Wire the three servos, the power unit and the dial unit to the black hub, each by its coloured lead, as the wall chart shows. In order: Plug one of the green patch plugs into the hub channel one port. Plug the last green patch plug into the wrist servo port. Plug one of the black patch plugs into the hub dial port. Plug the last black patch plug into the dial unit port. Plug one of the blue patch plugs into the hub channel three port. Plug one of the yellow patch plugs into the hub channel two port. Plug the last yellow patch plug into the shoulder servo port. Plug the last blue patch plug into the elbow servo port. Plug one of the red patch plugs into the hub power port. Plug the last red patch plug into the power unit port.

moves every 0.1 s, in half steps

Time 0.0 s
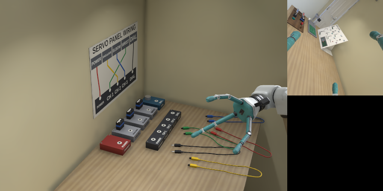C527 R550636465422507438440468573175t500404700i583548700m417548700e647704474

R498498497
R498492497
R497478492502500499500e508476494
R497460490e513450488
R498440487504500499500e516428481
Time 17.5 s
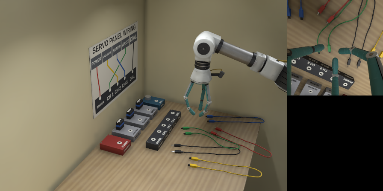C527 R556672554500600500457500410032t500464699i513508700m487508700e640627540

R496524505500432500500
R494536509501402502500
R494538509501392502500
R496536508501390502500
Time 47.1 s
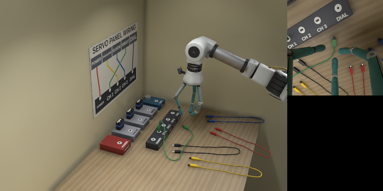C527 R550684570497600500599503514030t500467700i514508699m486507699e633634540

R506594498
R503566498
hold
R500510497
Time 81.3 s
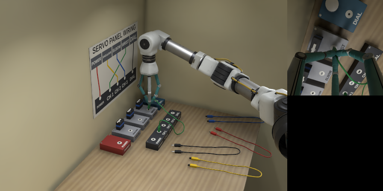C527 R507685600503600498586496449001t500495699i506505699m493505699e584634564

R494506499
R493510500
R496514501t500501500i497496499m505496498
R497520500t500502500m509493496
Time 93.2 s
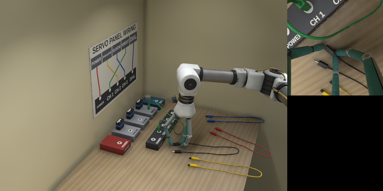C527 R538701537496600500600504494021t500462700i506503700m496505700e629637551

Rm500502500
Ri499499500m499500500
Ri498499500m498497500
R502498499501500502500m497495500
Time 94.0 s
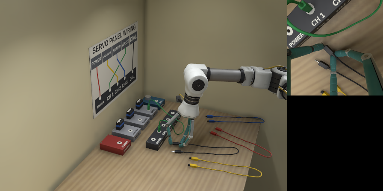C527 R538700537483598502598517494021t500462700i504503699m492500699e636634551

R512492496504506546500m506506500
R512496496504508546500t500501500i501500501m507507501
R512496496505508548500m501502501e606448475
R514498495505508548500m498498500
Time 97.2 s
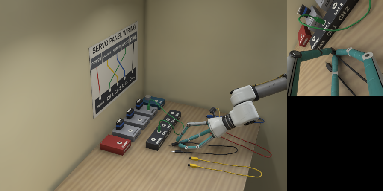C527 R538699537420557517556582488009t500485700i508504700m493504700e676619539

hold
hold
Rt500508500i495497498m505498498
hold
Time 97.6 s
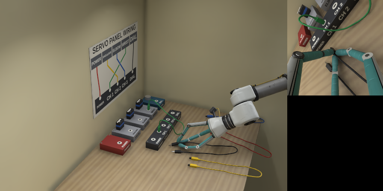C527 R538699537420557517556582488003t500491700i507504700m494504699e676619539

Rt500507499m505498498
Rt500508497i493496496m507496496
Rt500511496i491494496m509494496
Rt500513495i490492495m511492495
Rt500513495i490491495
Ri490490495m510491495
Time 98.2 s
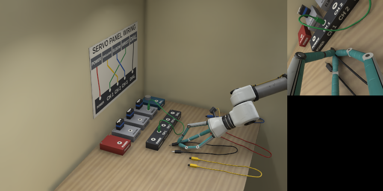C527 R538699537420557517556582488002t500493699i506505699m494504699e676619539

Rm510490495
hold
hold
R498460504499502491500
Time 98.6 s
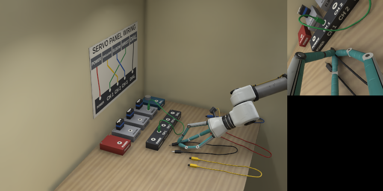C527 R538699537420557517556582488001t500493699i506504699m494503699e676619539

R497422510494504482500
R493388515493506473500e490454497
R492378513492506471500e488472501
R491376514490504470500e480494510
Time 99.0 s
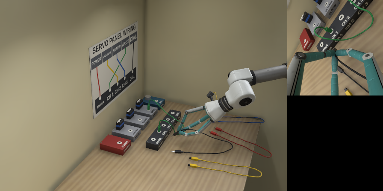C527 R538684540429569518566573483001t500493699i506504699m494502699e675613538

R491380521488504469500
R490390544487506465500
R489406573486508461500
R485432602487508458500
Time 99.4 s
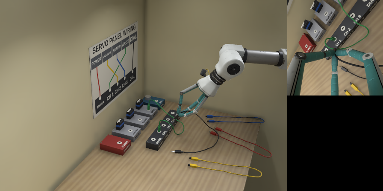C527 R537668548445582515579557476001t500493699i506504699m494502699e667616543

R484454623485510456500
R484470638484510455500
R485478642486512453500
R485482645486510453500e303574518
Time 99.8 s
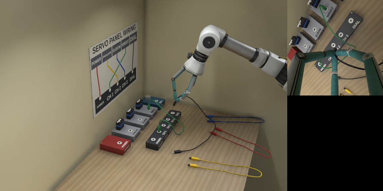C527 R535663570467594508588534467001t500493699i506504699m494502699e644628550

R485490639487512452500
R484510623487510452500
R484534601490510455500
R488558565494508465500
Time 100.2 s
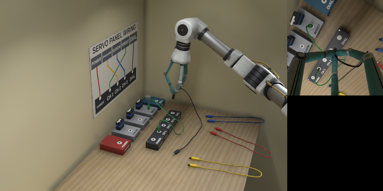C527 R534666589491600499592508461001t500493699i506504699m494502699e614632549

R494572539498506474500
R497578520501504482500
R497576510502504486500
R498554504
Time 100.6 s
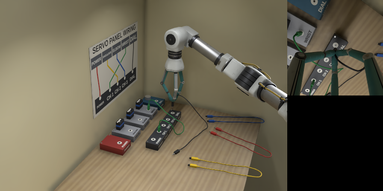C527 R534679593502600498591497459001t500493699i506504699m494502699e605633547

hold
hold
R502498496
R502498496
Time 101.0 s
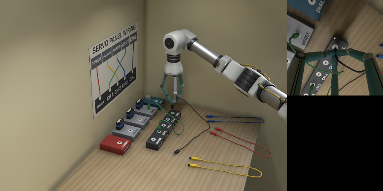C527 R533681593503600499591497459001t500493699i506504699m494502699e604634547

hold
R503500498
R503504498
R503508498
hold
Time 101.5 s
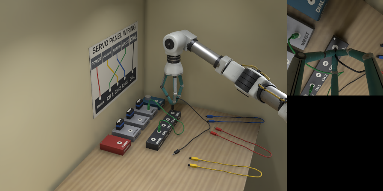C527 R534682593503600499591497459001t500494699i506504699m494502699e605635547

hold
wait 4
R504496495
hold
hold
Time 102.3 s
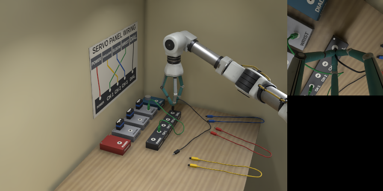C527 R534683593503600499591497459001t500494699i506504699m494502699e605635547

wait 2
R502500496
R504504495
R502508496
R503510498
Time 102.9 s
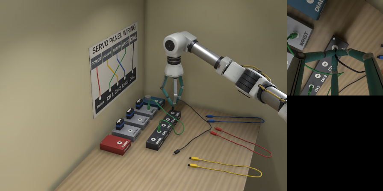C527 R534684593503600499591497459001t500494699i506504699m494502699e606636547

R503512498
R503516498
R502518499
R500520497
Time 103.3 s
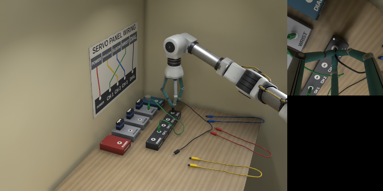C527 R534686593503600499591497459001t500494699i506505699m494502699e606636547

R502520499t500503499i496496498m504499499
R502524499t500505499i493493497m507499498
R502524499499500498500t500507499i492492497m510498497
Rt500509498m512497496
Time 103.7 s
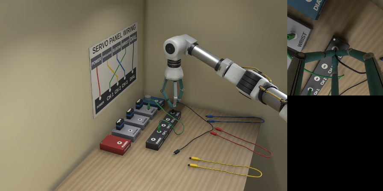C527 R534687593503600499591497459001t500494700i506505698m494503698e606637547

Rt500510497
Rt500512496
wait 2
R503508498
R502504499
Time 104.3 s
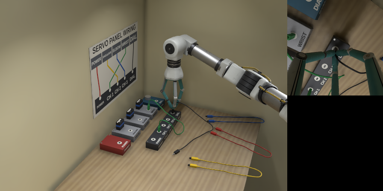C527 R534687593503600499591497459001t500494700i506505698m495503698e606637547

R502498499
R503494498
Rt500502498
Rt500504497i492492497
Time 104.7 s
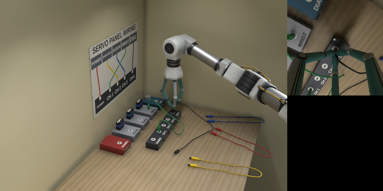C527 R534687593503600498591496459001t500494700i506505699m495503699e605637547

Ri492493497
Rt500508496m512497496
Rt500511496
hold
Rt500496498i506503499m495503498
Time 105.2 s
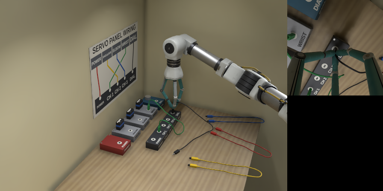C527 R534687593503600498591496459001t500494698i507505699m495503699e606637547

Ri505502499m495502499
Ri505502499m495502499
Rt500492501i504502501m493503501
Rt500489502m496503501
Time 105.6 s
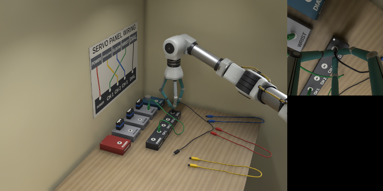C527 R534687593503600498591496459013t500488697i512507698m489506698e606637547

Rt500489502m498502501
Rt500489502i500500501m500500501
Rt500489501
Rt500490501
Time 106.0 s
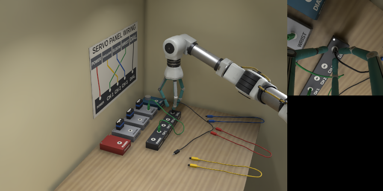C527 R534687593503600499591496459027t500472699i514508700m486508699e606637547

Rt500491500
Rt500493500
Rt500496500
hold
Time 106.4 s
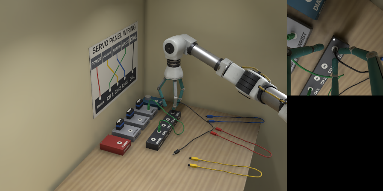C527 R534687593503600498591496459033t500462700i513508700m487508699e606637547

hold
R502462496
R504426492500498500500
R505400476501490502500
R507400452501478502500e507458502
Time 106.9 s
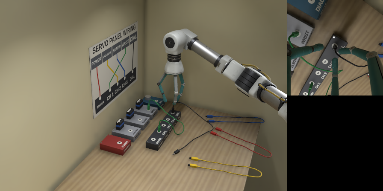C527 R534678592503600498592496460033t500462700i513508700m487508699e605634547

R507428415500458503500e536472508
R507460381498438504500
R505488355498424504500
R504504343498416504500
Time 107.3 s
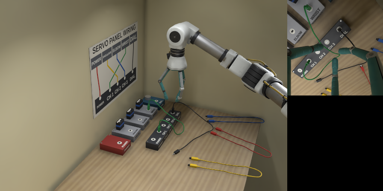C527 R535670577501600500599499488033t500462700i513508700m487508699e612631549

R505506338496412505500
R507508336496410505500
R507508336495410504500
R505512340495412504500
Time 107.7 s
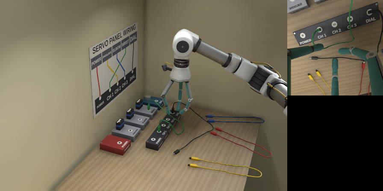C527 R535671551499600500593501536033t500462700i513508700m487508699e618633550

R504530353495420504500
R504554376495434504500
R505578415497456502500
R502592452497476502500
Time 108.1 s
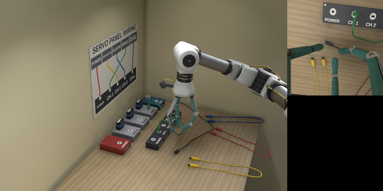C527 R535678531498600498573503569033t500462700i513508700m487508699e619636550

R502596479
R501592492498496501500
R502566496
R503536498
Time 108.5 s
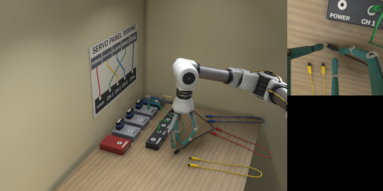C527 R535694528497600497569504572033t500462700i513508700m487508699e622639550

hold
hold
hold
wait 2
R500508497500502500500
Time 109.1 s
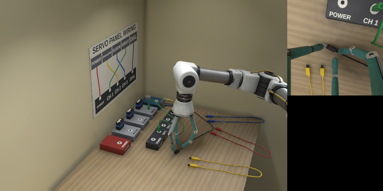C527 R535695528497600497569504572033t500462700i513508700m487508699e623639550

R499520498
R499526498
R499524498500502500500
R502518499
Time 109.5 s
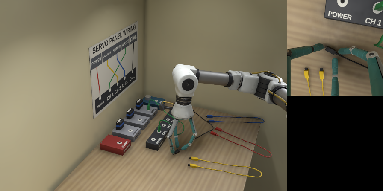C527 R535699528497600497570504571033t500462700i513508700m487508699e623640550

R502514499
hold
hold
hold
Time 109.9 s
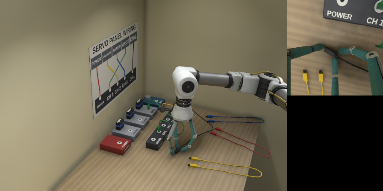C527 R535701528497600497570504571033t500462700i513508699m487508699e623641550

Rt500501499i500499500
Ri501499500
hold
Rt500501501
Rt500500501i501499501m500500501
Rt500500502i502499501
hold
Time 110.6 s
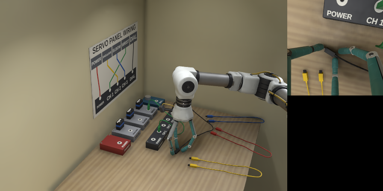C527 R535701528497600497570504571033t500462700i513508699m487507699e623641550

Ri502500501m500501500
Rt500499499i490495501m511494500
Rt500499498m509495502
Rt500499497m510494500
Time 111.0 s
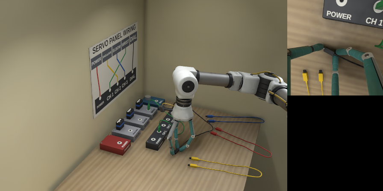C527 R535700529497600497570504571022t500462699i507503701m494504701e623640550

Rt500500499m503498499
Rm502498497
Rt500501501m498500497
Rt500501501m498501499
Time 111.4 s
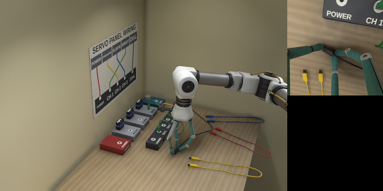C527 R535701529497600497570504571020t500462699i505502700m495502698e623641550

Rt500502502m499501501
Rm500501501
hold
Ri498499500
Rt500502499i496498500m501499500
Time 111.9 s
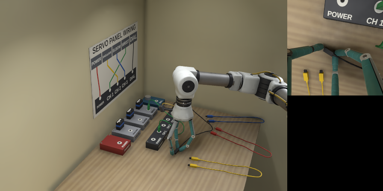C527 R535700528496600497570505571021t500462701i505503701m494504699e624640550

Ri495497500
Rt500502498m502499500
Rt500502498m501500500
R502502496t500501498
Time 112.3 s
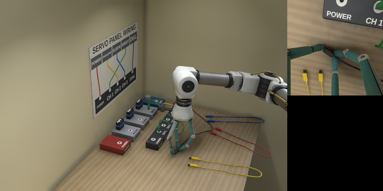C527 R535700529497600497570504571017t500463698i501500701m494503700e624640550

Rt500499500
Rt500498502m501500500
hold
R502502496498500501500
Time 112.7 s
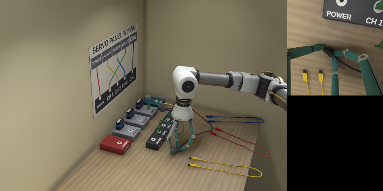C527 R535700529497600497570504571019t500462699i502500701m493504701e623641550

R503498498490500510500m502499499
R504494499480500520500t500501500
R508492501471500528500
R508492504466500532500
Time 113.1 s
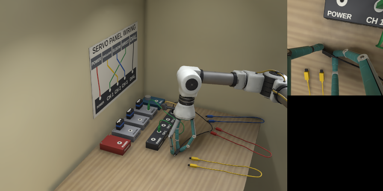C527 R535700528489599489570515570018t500462700i501500701m493504700e631638551

R509490506466500535500
R509492506466500535500
R509496506466500535500
R508498507466500535500
